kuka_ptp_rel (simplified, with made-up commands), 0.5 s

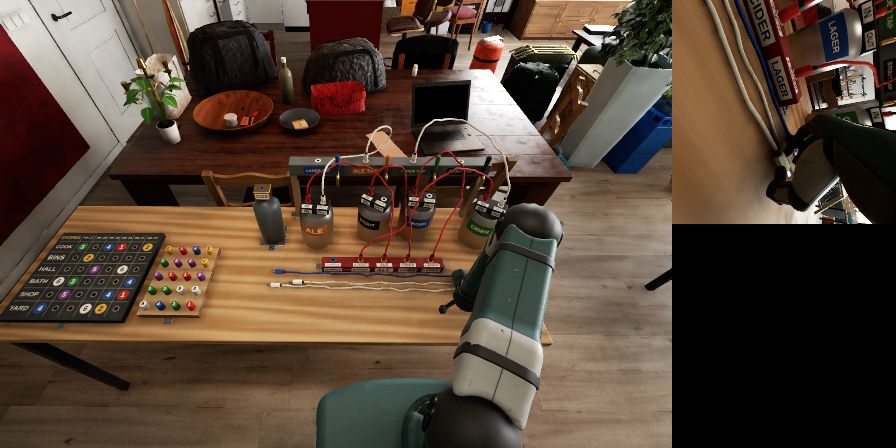R joints 30 74 103 -45 -42, 524 -286 6, 5 -50 -87, 100 3 5, 8, tips 17 31 105, 18 64 106, 6 43 74. Torso joints 801. Base. Camera 18 172 949, 65 -1 -76, -1 -100 0

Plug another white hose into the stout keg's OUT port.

PTP_REL {A1 0.35, A2 0.96, A3 -0.07, A4 -0.88, A5 0.09}
GRIP(10.9)
SET_thumb({thumb_x 0.0, thumb_y -6.1, thumb_z 3.3})
SET_index({index_x -1.7, index_y 6.2, index_z 3.3})
SET_middle({middle_x 0.0, middle_y 0.0, middle_z 2.6})
